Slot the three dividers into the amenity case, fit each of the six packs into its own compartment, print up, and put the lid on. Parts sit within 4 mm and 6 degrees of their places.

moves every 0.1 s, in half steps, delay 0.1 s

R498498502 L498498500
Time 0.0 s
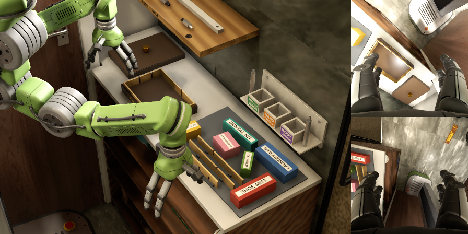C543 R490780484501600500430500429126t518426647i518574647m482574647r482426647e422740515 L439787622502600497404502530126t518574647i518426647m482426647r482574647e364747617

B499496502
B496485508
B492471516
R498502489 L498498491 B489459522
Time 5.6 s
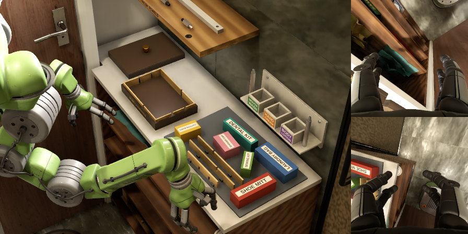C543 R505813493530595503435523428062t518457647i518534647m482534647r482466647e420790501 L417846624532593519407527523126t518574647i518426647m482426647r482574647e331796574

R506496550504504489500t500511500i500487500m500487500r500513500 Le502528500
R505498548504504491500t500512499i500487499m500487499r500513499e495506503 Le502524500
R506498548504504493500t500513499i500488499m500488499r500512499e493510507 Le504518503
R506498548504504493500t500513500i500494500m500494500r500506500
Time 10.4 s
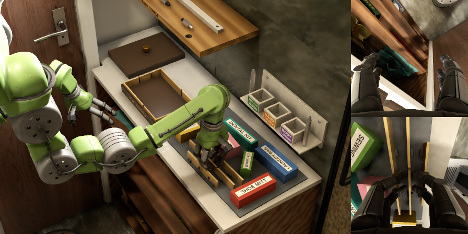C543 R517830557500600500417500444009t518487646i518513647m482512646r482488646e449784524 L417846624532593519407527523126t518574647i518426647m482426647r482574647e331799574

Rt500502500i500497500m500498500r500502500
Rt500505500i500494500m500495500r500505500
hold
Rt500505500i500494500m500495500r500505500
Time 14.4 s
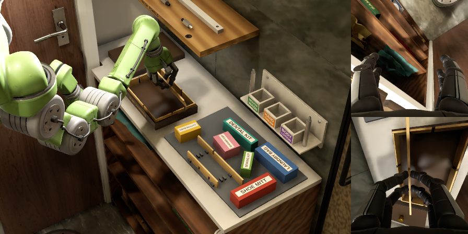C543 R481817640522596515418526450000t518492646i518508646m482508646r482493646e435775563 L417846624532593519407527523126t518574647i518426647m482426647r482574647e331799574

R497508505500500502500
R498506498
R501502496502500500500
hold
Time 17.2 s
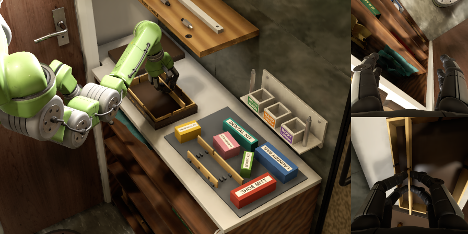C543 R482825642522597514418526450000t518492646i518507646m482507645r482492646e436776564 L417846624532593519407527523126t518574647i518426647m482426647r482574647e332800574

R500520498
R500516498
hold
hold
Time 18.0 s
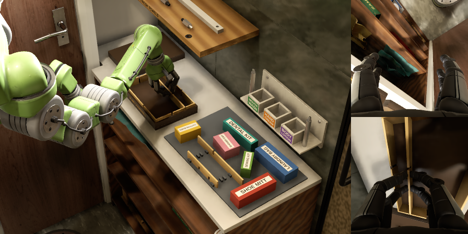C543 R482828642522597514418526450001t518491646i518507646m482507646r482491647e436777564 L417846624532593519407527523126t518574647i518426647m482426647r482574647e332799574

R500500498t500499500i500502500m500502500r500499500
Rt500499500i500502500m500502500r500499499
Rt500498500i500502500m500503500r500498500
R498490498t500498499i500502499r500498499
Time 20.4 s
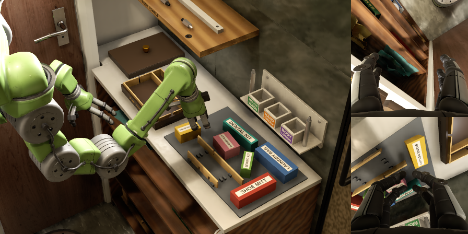C543 R510813582523594523493478597012t518486647i518514647m482514647r482486646e442795529 L417846624532593519407527523126t518574647i518426647m482426647r482574647e332799574

R543504429498572528500
R545506432494574527500
R547506432492574527500e544454493 Le500502500
R544506435489570524500
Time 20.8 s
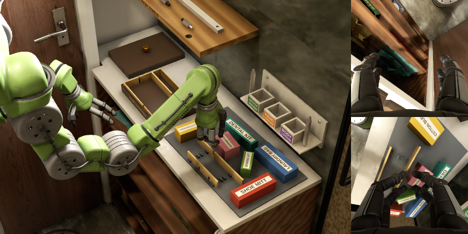C543 R521815565510599510554486583012t518486647i518514647m482514647r482486646e453787527 L417846624532593519407527523126t518574647i518426647m482426647r482574647e331800574

R537506440486564520500
R528508455487548514500
R520508471492532509500
R511510486495516503500
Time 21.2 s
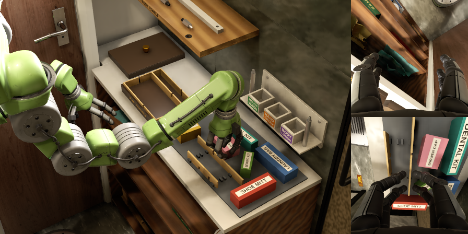C543 R527817555501600501580499560012t518486647i518514647m482514647r482486646e459781526 L417846624532593519407527523126t518574647i518426647m482426647r482574647e331800574

R505508495498506500500
hold
hold
hold
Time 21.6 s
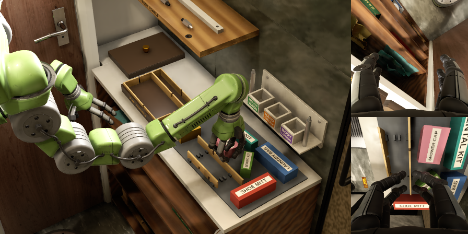C543 R528818554500600500583500556012t518486647i518514647m482514647r482486646e461781526 L417846624532593519407527523126t518574647i518426647m482426647r482574647e331800574

R498506502
R498514502
R498524502
R496532501e495514497
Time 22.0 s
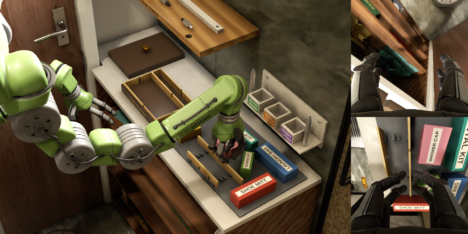C543 R528821555500600499583500556012t518486647i518514647m482514647r482486646e461783526 L417846624532593519407527523126t518574647i518426647m482426647r482574647e331800574

R496536501e493514496
R496534501e493514496
R498528500
R498518500
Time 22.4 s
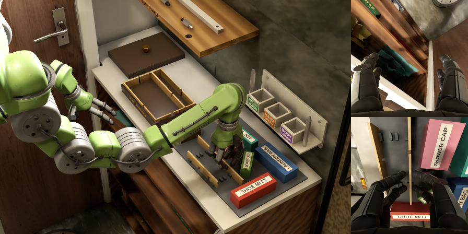C543 R528828555500600499583500556012t518486647i518514647m482514647r482486646e459785526 L417846624532593519407527523126t518574647i518426647m482426647r482574647e331800574

R498508500
hold
hold
Rt500503500i500497500m500497500r500503500
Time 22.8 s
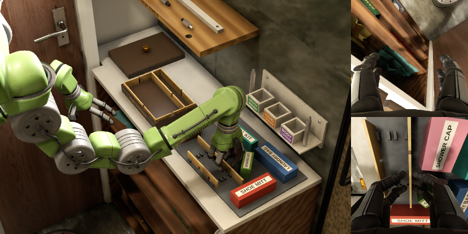C543 R528830555500600500583500556012t518486647i518514647m482514647r482486646e459786526 L417846624532593519407527523126t518574647i518426647m482426647r482574647e331800574

R500498500t500505500i500495500m500495500r500505500
Rt500505500i500495500m500495500
Rt500505500i500495500m500495500r500505500
Rt500505500i500494500m500494500r500505500
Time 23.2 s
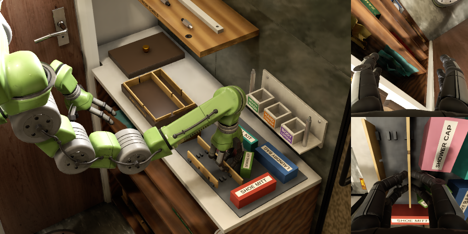C543 R528830555500600500583500556003t518491647i518510647m482510647r482490647e459786526 L417846624532593519407527523126t518574647i518426647m482426647r482574647e331800574

Rt500504498i500495498m500495498r500505498
Rt500510495i500485492m500485492r500514493
Rt500516491i500476486m500476486r500523487
Rt500518490i500474485m500474485r500525485
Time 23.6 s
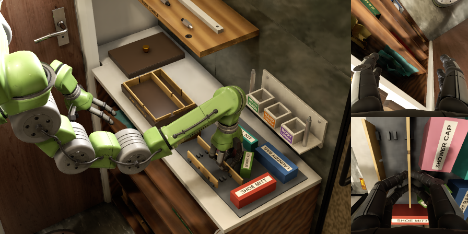C543 R528830555500600500583500556000t518492647i518508647m482508647r482492646e459786526 L417846624532593519407527523126t518574647i518426647m482426647r482574647e331800574

R500498500m500475486r500524486
R500496500
R500490500
R498482500
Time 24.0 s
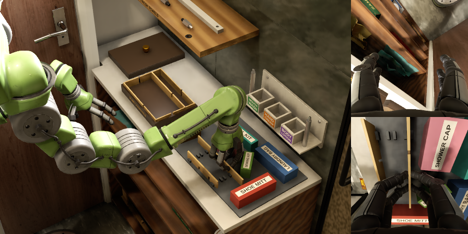C543 R528830555500600500583500556000t518493646i518508646m482508646r482493646e459786526 L417846624532593519407527523126t518574647i518426647m482426647r482574647e331800574

R498480500
R498482500
R498486500
hold
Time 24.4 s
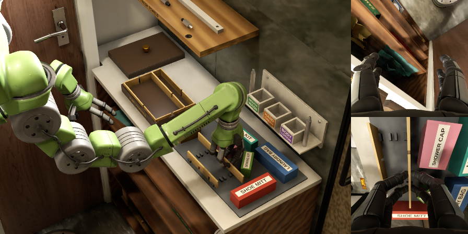C543 R528826555501600500583500556000t518493646i518508646m482508646r482493646e460785526 L417846624532593519407527523126t518574647i518426647m482426647r482574647e331800574

hold
hold
R498490500502500500500
R498478500
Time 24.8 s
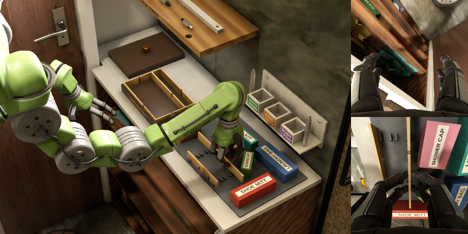C543 R528825555500600500583500556000t518493646i518508646m482508646r482493646e460784526 L417846624532593519407527523126t518574647i518426647m482426647r482574647e331800574

R495460505502492498500
R489450514505482495500
R479458531508466489500e477490501 Le502502500
R472472545512450482500
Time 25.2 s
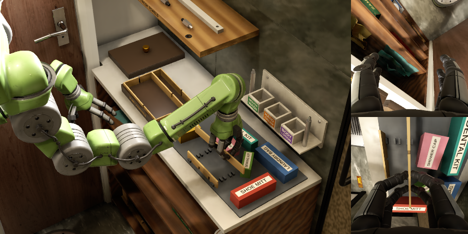C543 R527817557503600503577496563000t518493646i518508646m482508646r482493646e460782526 L417846624532593519407527523126t518574647i518426647m482426647r482574647e331800574

R464484558515436478500
R458488567513430474500
R457488571510428471500
R455488572506428471500
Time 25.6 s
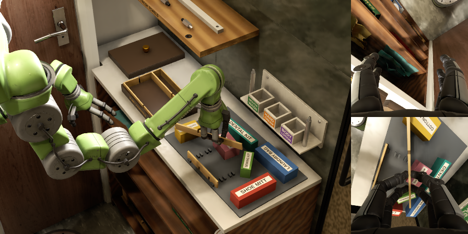C543 R520814571516597516538479590000t518493646i518508646m482508646r482493646e451786527 L417846624532593519407527523126t518574647i518426647m482426647r482574647e331800574

R451488572502428472500
R448488573498428471500
R448488573496430471500
R446490575491432472500
